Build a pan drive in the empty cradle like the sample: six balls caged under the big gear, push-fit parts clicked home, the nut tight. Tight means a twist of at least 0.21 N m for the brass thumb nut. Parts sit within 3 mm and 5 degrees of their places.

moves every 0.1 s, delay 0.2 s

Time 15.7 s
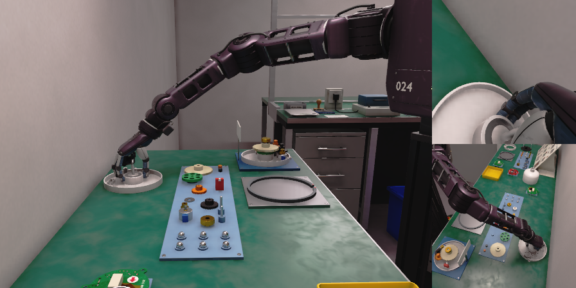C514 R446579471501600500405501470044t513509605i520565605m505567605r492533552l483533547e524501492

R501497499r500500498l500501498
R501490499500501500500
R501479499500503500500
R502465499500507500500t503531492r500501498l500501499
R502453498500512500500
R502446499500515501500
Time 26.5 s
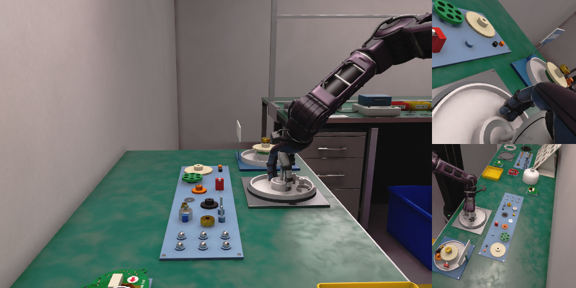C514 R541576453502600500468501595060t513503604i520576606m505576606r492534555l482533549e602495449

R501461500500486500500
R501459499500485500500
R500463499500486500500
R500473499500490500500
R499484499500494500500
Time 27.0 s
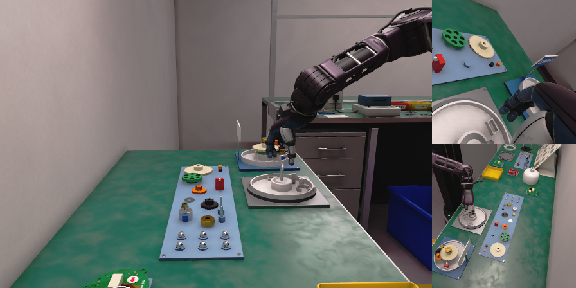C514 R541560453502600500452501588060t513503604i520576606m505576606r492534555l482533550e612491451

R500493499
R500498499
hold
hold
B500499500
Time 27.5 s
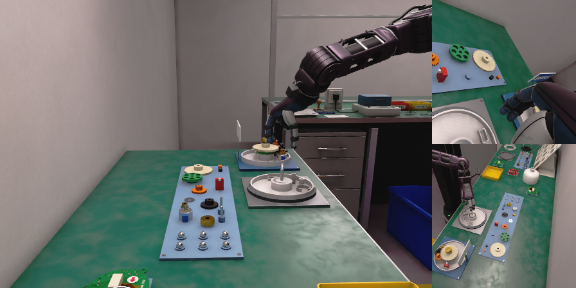C514 R541552453502600500443501582060t513503604i520576606m505576606r492534555l482533550e617490451

B501493500
B502482501
B504469502
B505458502
B505450502
B506446502
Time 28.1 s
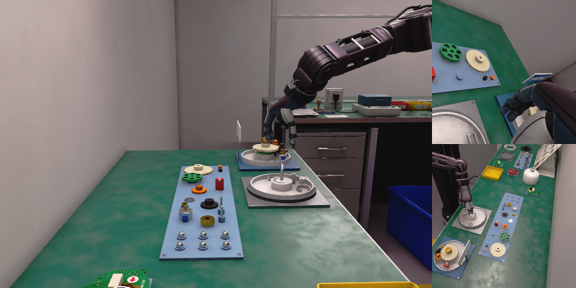C514 R541552464502600501443501582060t513503604i520576606m505576606r492534555l482533550e617490462

B506447503
B506451502
B505457502
B504466501
B502478501
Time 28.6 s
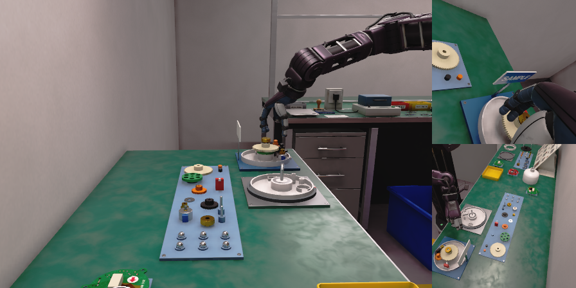C514 R542553488502600500443501582060t513503604i520576606m505576606r492534555l482533550e618490484

B501491501
hold
hold
hold
hold
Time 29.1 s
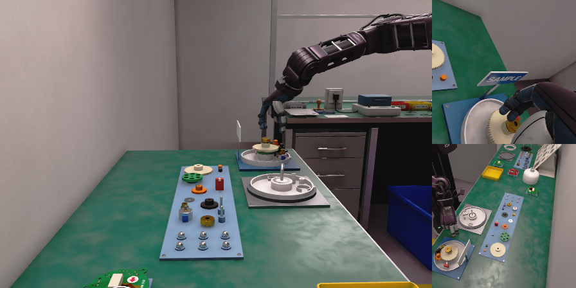C514 R542552494502600501442501582060t513503604i520576606m505576606r492534555l482533550e618489494

hold
hold
hold
hold
R500499499
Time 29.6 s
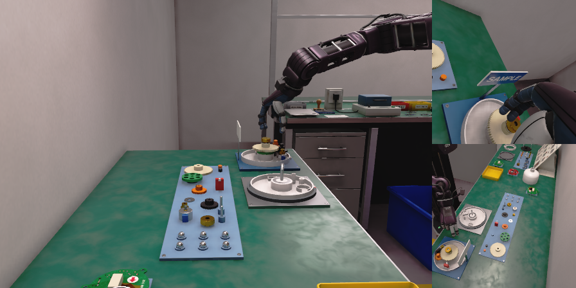C514 R542552495502600500442501582060t513503604i520576606m505576606r492534555l482533550e618490494

Re503506500
Re504511500
Re505515500
Re505516501
Re504516500
Re503515500
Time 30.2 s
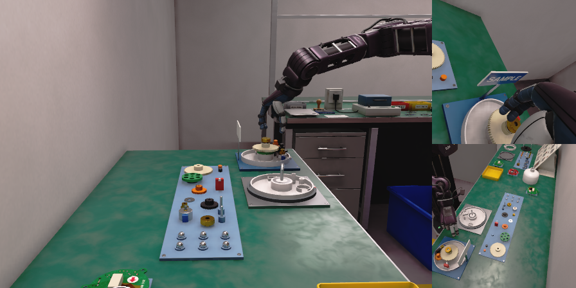C514 R542552495502600500442501582060t513503604i520576606m505576606r492534555l482533550e619493494

Re502512500
R500500499
hold
hold
Rm500499500
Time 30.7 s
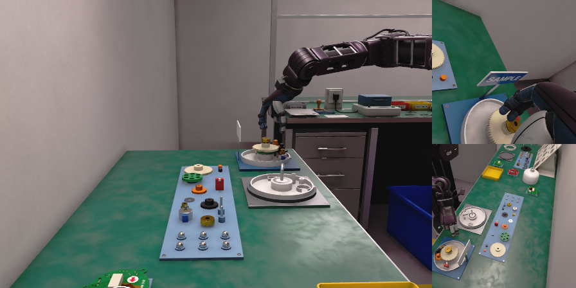C514 R542552495502600500442501582060t513503604i520576606m505576606r492534555l482533550e620500494

Rt500497500i499504500m499492499
Rt500493500i496508500m499474487
Rt500489500i494511499m500463467
Rt500490499i494509498m501472462
Rm501487471
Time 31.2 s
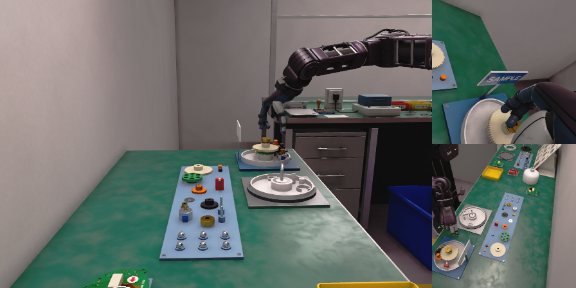C514 R542552495502600500442501582059t513498605i517582606m504557598r492534555l482533550e620499494

hold
hold
Rt500499500
R498498496500499500500
R494496491500496500500
R488495482500491500500t500508501i500493499
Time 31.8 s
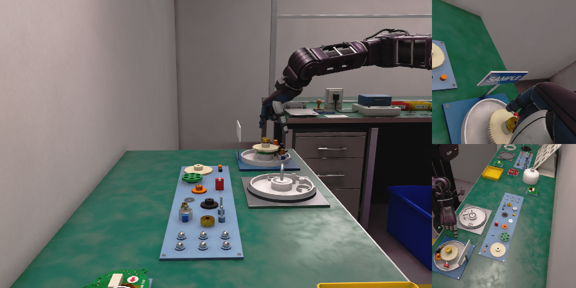C514 R542552495502600500442501582059t513490603i513587605m505536563r492534555l482533550e620499494

R482496473500486500500t500512498i500488493
R478498467500482500500t500513494i500487490
R475499464500481501500i500489488
R475500463500481501500i501491492
R475501463500480500500i500497496
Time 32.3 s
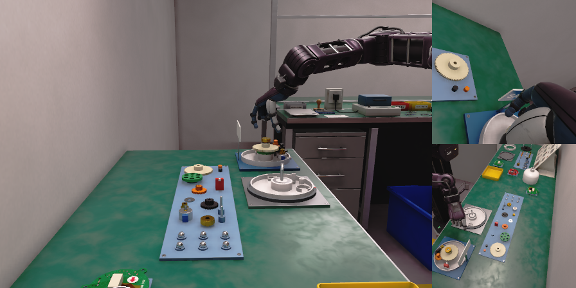C514 R535551485502600501429501570042t512500602i513574599m505536563r492534555l482533550e614498493

R475502463499480500500t499489497i500498499
R475502464499481501500t499492501i501496500m500500499
R475503464500481501500t499505505i501490498m500500498r500500499l500500498
R475503464500481501500t500501500i500499500m500500499r500500501l500499500
R475503463500481500500t501506492e473496488
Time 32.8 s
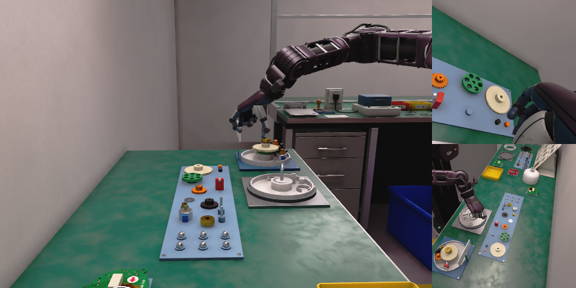C514 R522552467502600501409501542038t513501603i513566592m505536563r492534555l482533550e601496490

R475504463499481500500t500505486m500500501l500500501e472497486
R475505464499481501500t500507487e473497485
R476506464499480501500t499506495i500498500
R476506465500481501500t500505503i501492498m500500498r500500498l500500498
R476508464500481500500t500502499i500501500m500501500r499500500l501500500
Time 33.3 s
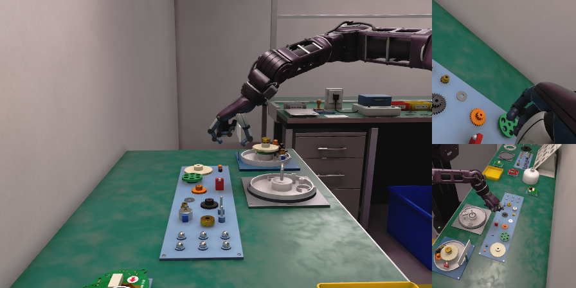C514 R509554449501600501400501510028t513510593i513564591m505536562r492534556l482533550e587495484

R476510464500481500500m500500501
R476511464500480500500i499505501m500500501r500500501l500500501
R477513465499481501500
R477515467499481501500
R479519469500481501500
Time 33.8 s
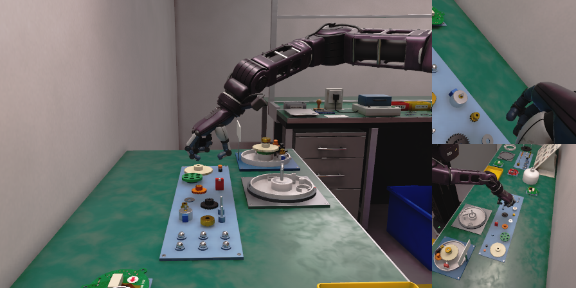C514 R496559432501600501403501476024t513514591i513565591m505537563r491534556l482533550e572497473

R481523471500481501500
R485526477500482501500
R491525485500485500500
R496519493500490500500
hold
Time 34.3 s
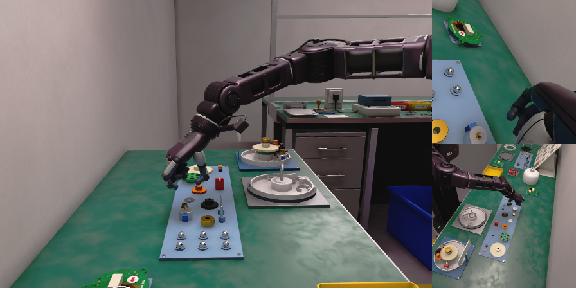C514 R486569417500600500416500446024t513514591i513565592m505537562r492534556l482533550e561508460

R501502499
hold
hold
R502502498500493501500
R504506497500487501500
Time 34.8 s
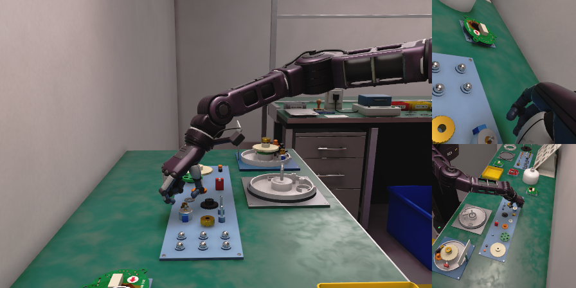C514 R485574415501600500421500438024t513514591i513565592m505537562r492534556l482533550e560513457

R504514497500489501500e498511495
R502518498
R500515499501499500500
R500509500
hold
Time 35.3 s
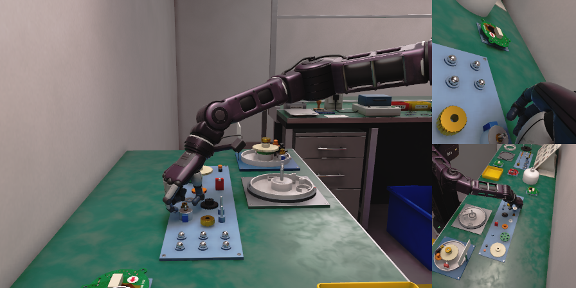C514 R485579415499600500430499429024t513514591i513565592m505537562r492534556l482533550e560517456

hold
hold
Rt501505500i501495500
hold
Ri500495500
Rt500502500i501495500
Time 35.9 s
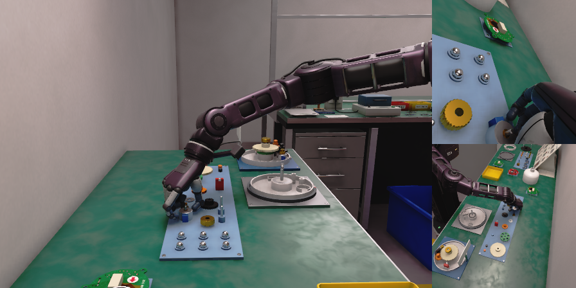C514 R485582415500600500430500429023t514514591i513564592m505537562r492534556l482533550e559518455

Ri501495500
Rt499497500i500495500
Rt499496500i500497500
Rt500502499i500498499r500500499
Rt501507498i501496498m500500498r500500497l501500498
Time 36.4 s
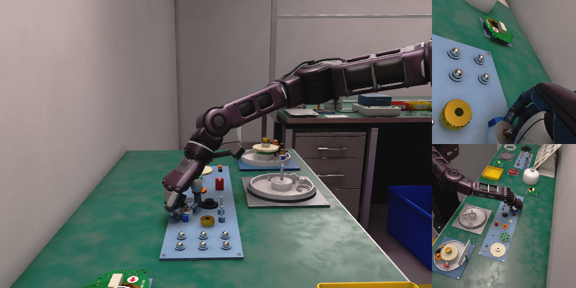C514 R485582415500600500430500429016t514518591i515556592m505537562r492534556l482533550e559518455

Rt501509498i501495497m500500497
Ri501494498
Rm500500497r500500498l501500498
Rr500500498
Rm500500497r500500498l500500498
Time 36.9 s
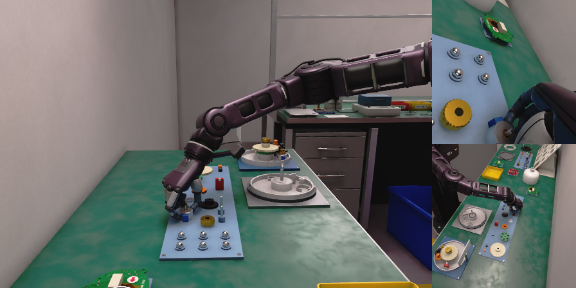C514 R485582415500600500430500429013t514520590i515555591m505537560r492534553l483533548e559518455

hold
R501499499m500500497r500500498l500500498
R502492499
R505483501
R514474506t499504498i501493497m500501498r500501498l500501498
R525470512499500500500
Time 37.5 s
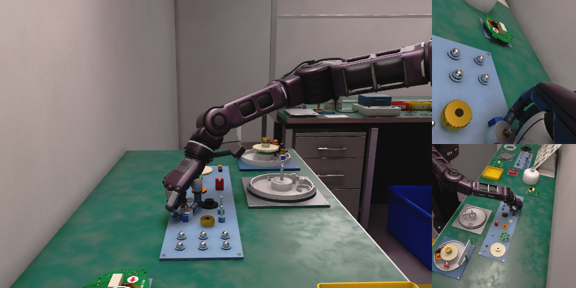C514 R485581415500600500430500429013t514521591i514556592m505537555r492534550l482533545e560518455

R537471518
R544477522
R548482524r499501499l500501500e539483540
R549486524e541485536
R550489524e544490533
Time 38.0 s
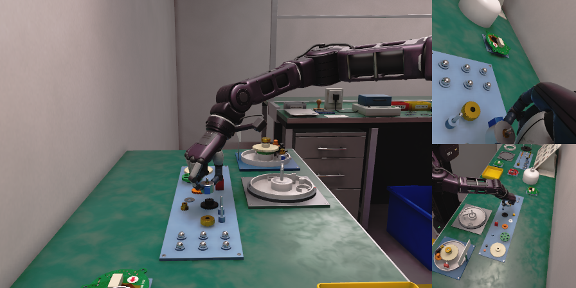C514 R499568422499600500430499429013t514521591i514556592m505538553r492535548l482534543e570508471

R551492525e548493531
R551494526499499499500
R551495526
R551497525
R551499525500500499500
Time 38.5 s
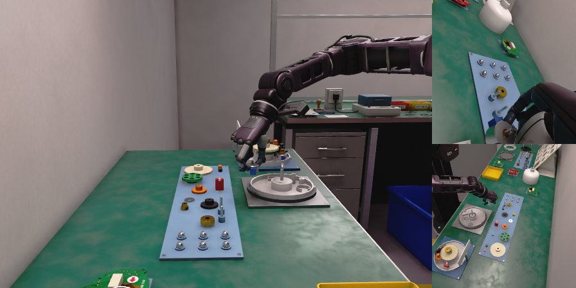C514 R523563434499600499430499429013t514521591i514556592m505538553r491535547l482535543e593503487

R551501525
R548506524
R533520516
R517533508
R505534502
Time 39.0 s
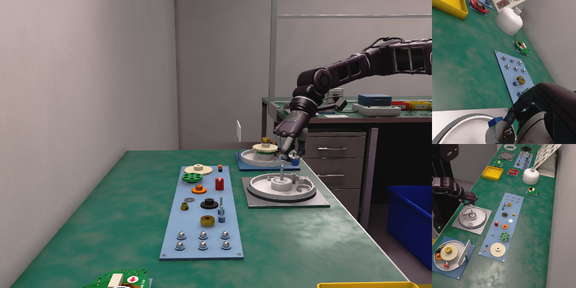C514 R548563447499600499430498429013t514521591i514556592m505538553r491535547l482535543e621505494

R501527500
R500514499
R500505499500500500500
R500500499
hold
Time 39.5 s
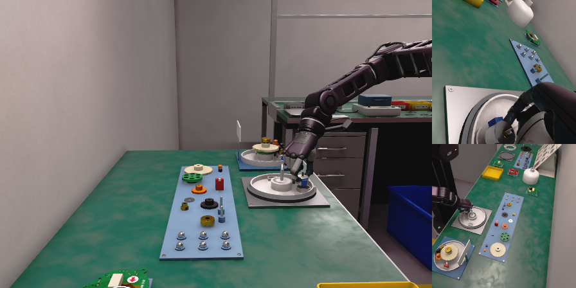C514 R553576449500600498430499428013t514521591i514556592m505538553r491535547l482535543e623507494

hold
R502499498499501501500
R504499498498501501500
R503500498498501501500
hold
hold
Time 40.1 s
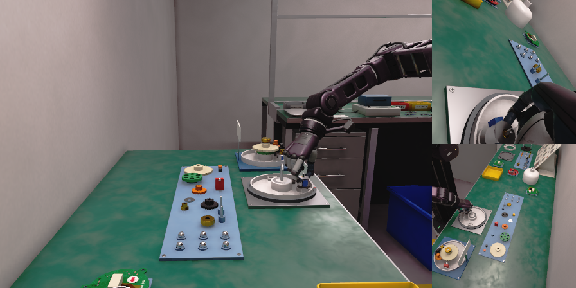C514 R554576449499600497430497429013t514521591i514556592m505538553r491535547l482535543e624507494

hold
R500499499
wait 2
R500501498
R500503498
R500505499
R500505499
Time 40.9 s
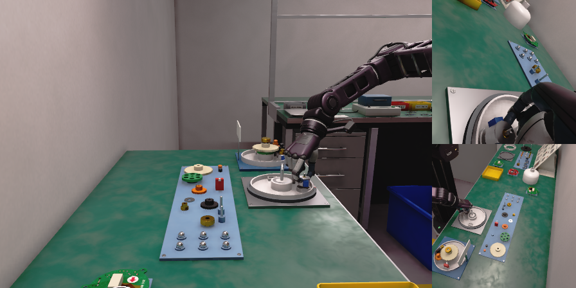C514 R554577449499600496429496429013t514521591i514556592m505538553r491535547l482535543e624507494

R500505499
R501505499
R501506499
hold
hold
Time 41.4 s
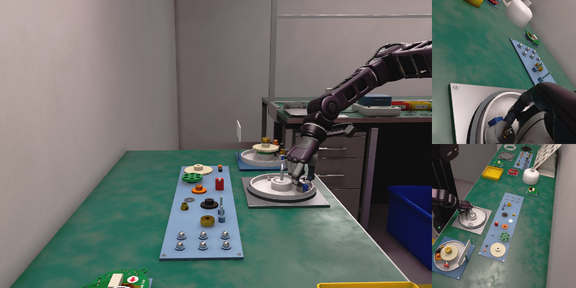C514 R554579449499600496429496429013t514521591i514556592m505538553r491535547l482535543e623508494

hold
R500500499
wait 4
Rt499503499i501494497
Rt500501500i501498499
Rt500499500i500501500
Rt500496500i500503500
Rt499495500i499504500
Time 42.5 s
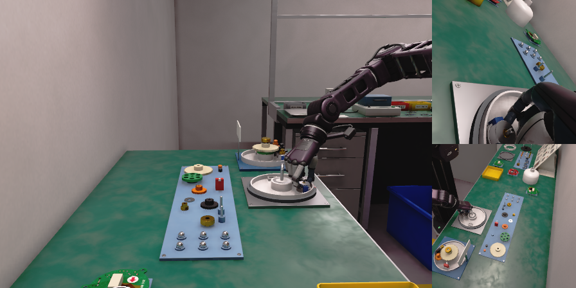C514 R554580449499600496429496429013t513521591i514556592m505538553r491535547l482535543e623508494

hold
Rt500497500
Ri500501500
Rt500498500
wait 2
R500490499
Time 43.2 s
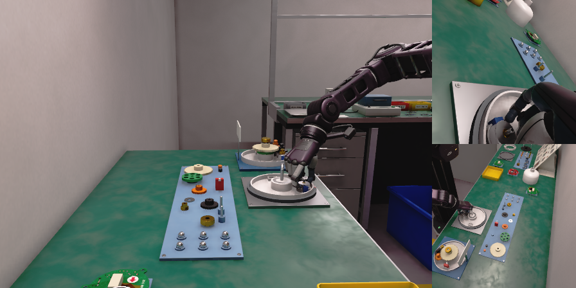C514 R554580449499600496429496429021t512516590i514561592m505538553r491535547l482535543e623508494

R500479499t501499501
R498466499500502500500t501501501i500501500m500499503r500500501l500500501
R493461499500504500500t501502500i500500499m500499509r500498508l500498507
R478468501501510500500t500503499i500497499l501498506
R463482503501515499500i500499500r500499503l500499502
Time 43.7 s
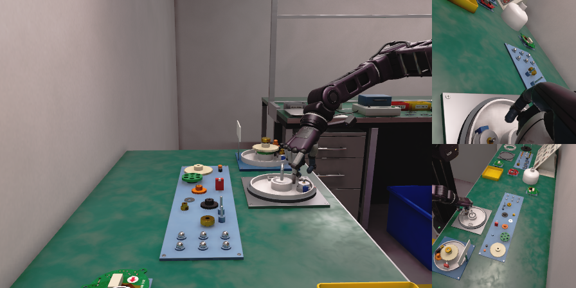C514 R553571449499600496428496430021t513515591i514562592m505537555r491535548l482535544e626507494

R453492504501519499500t500501500r500500502l500500502
R451497504501520500500m500500501
R452499504501520500500i500501500
R453501504501520500500e462500492
R452504504501520500500e459498489
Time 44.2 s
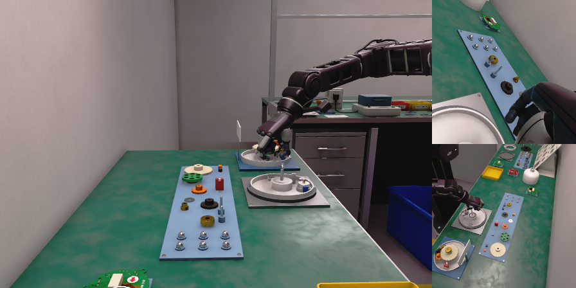C514 R534563451499600498412498453018t513518591i514561592m505536562r491533555l482533550e614506493

R452506504501520500500e461501487
R455510504501519500500e463506485
R459514504501518500500e464508483
R469517503502515500500
R482518502501511500500
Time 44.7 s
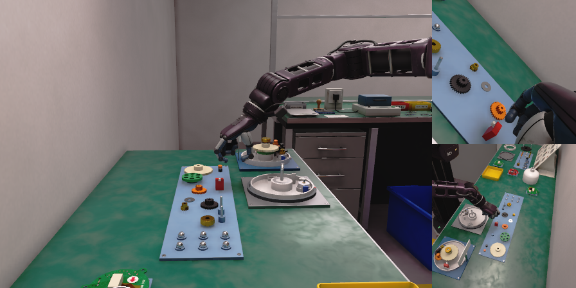C514 R508567454500600499401500488019t513518591i514561592m505536562r491533555l482533550e590507486

R493512501501507500500
hold
hold
hold
R500506498500499500500
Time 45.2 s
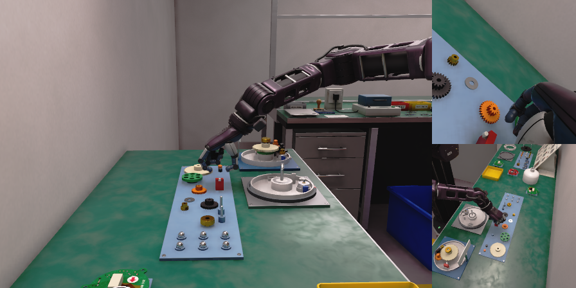C514 R503572455500600500400500499019t513518591i514561592m505536562r491533555l482533550e585510483

R499512498500498500500
R500516498
R501515498
R501510499
R501506499
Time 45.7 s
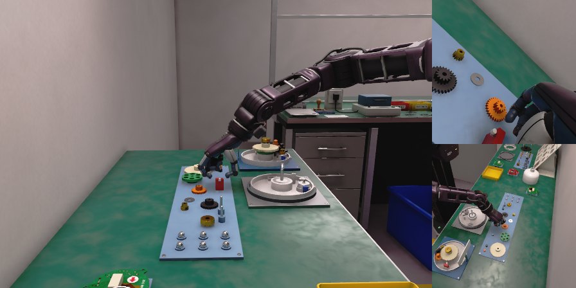C514 R503577454500600500400500497019t513518591i514561592m505536562r491533555l482533550e585511482

hold
R500500499
hold
Rt501505500i501495500
hold
Ri501495500
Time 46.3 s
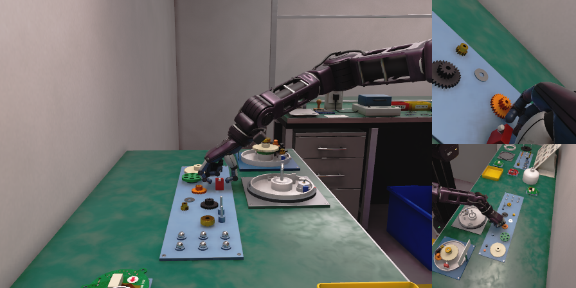C514 R503579454500600500400500498018t513518591i514561592m505536562r491533555l482533550e584513482

Ri500495500
Rt500501500i500495500
Rt500498500i500495500
Ri500499500
Rt500502499i500498499m500500499l501500499
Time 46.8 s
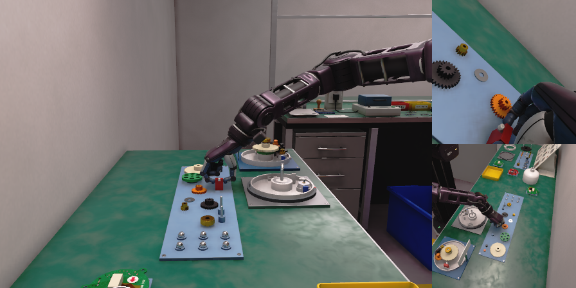C514 R503579454500600500400500497010t514522591i515553592m505536562r491533555l482533550e584513482

R501500499t500506498i501496497m500500497r500500498l501500498
Rt500507498i501494497
Ri501493497m500500497r500500497l501500498
Rt501505498m500500497l501500498
Rr500500498
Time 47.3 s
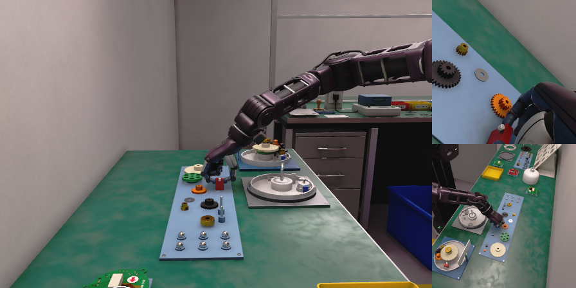C514 R503579454500600500400500497008t514523590i515552591m505536560r491533554l482533549e584513482

Rm500500497r500500498l500500498
Rt500505498r500500498l500500498
R501498499
R504492501m500500498r500500498l500501498
R510486503
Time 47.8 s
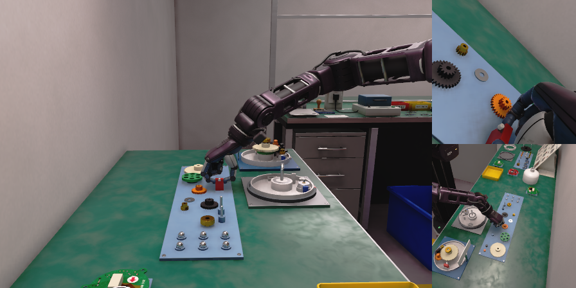C514 R503579454500600500400500497008t515524591i515552592m505536556r492533551l482533546e584513482

R524484508
R538486512500499501500m500501499r500501499l500501499
R549490517
R553494519500499500500
R552498518
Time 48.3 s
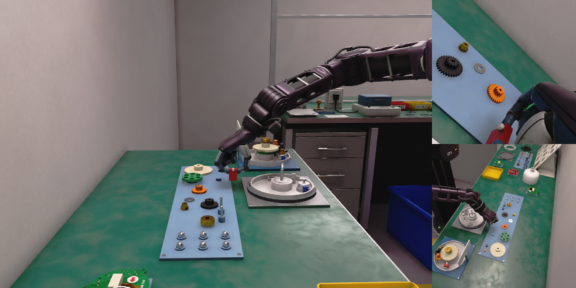C514 R514573458499600500400499497008t515524591i515552592m505537554r492534549l482534544e593510487

R548500516m500500499r500501499l500501499
R537503512
R524505508
R511505504
R503502501t499505498r500501499
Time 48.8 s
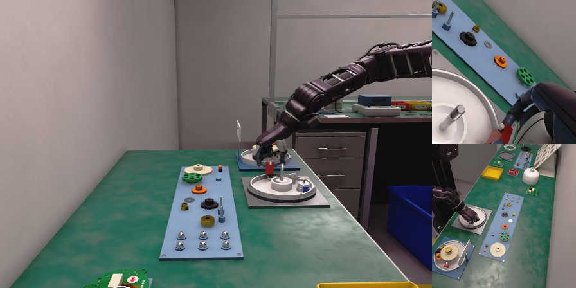C514 R537573467499600500400499496008t515524591i515552592m505537552r492535547l481535543e617508494

R500500499
hold
hold
R499500498
R498501498
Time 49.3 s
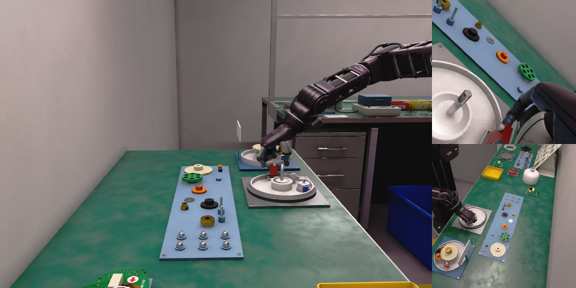C514 R539574467500600500400500496008t514524591i515552592m505537552r492536547l481536542e620508494

R498502498
hold
R500501499
R500503499
R500505499
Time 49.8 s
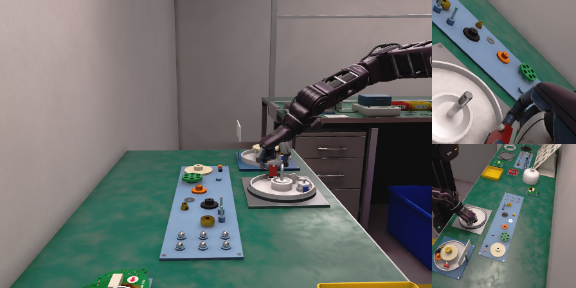C514 R538575467500600500400500496008t514524591i515552592m505537552r492536547l481536542e619508494

R500505499
R501505499
R501505499
R500504499
R500502499
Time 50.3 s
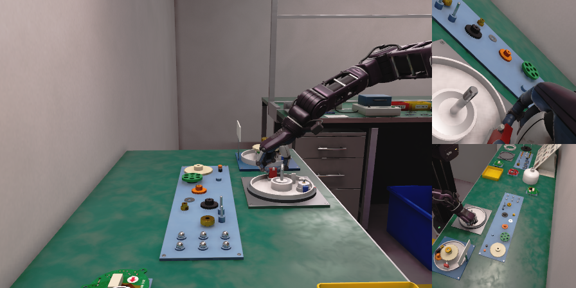C514 R538577467500600500400500496008t514524591i515552592m505537552r492536547l481536542e619509494

R500499499
hold
hold
R500500499
hold
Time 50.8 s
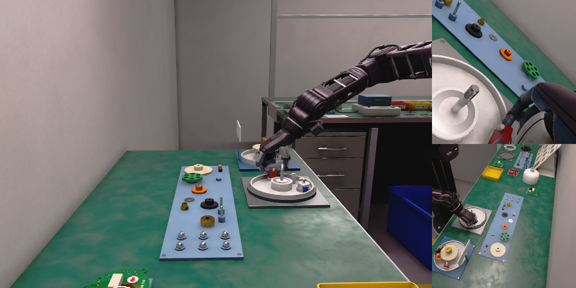C514 R538578467500600500400500496008t514524591i515552592m505537552r492536547l481536542e619509494

hold
Rt501503499i501496499
Rt500501500i500499500
Rt500498500i500502500
Rt499496501i499504500
Rt499495500i499504500
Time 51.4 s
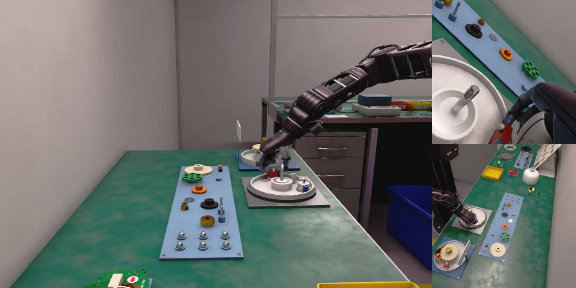C514 R538578467500600500400500496009t514523591i515553592m505537552r492536547l481536542e618509494

Ri499504500m500500501
Rt500500499i500503499m500499505r500498502l500499501
Rr500498505l500499504
Rm500500505r500499504l500499504
Rm500500505r500500506l501498505
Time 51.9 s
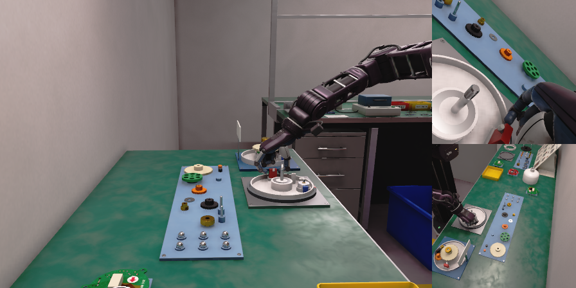C514 R538578467500600500400500496015t513519591i514558592m505537555r492535548l481535543e618509494

Rm500500505
Rr500500504
Rl500500502
R500499499
R500490499
R501480499
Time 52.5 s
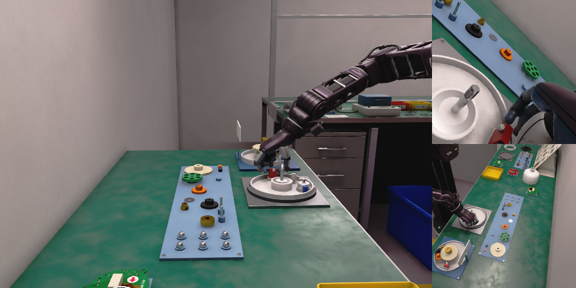C514 R538578467500600500400500496015t513520590i514559591m505536562r492534555l482533549e618509494

R501480499
hold
hold
hold
hold
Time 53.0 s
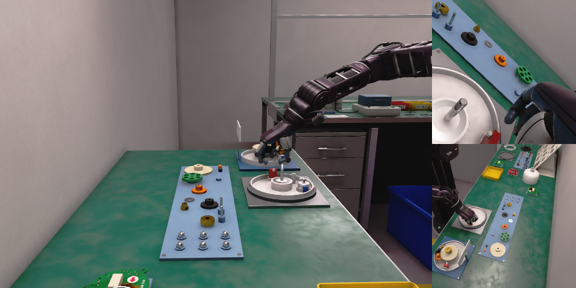C514 R538571467500600500400500496015t513520590i514559591m505536562r492534556l482533550e620507494

hold
R499500500
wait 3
Ri500501501
Rt501496506i500505507m500500507
Rt501487512i501516513m499505523
Rt502475513i502525511m499532539
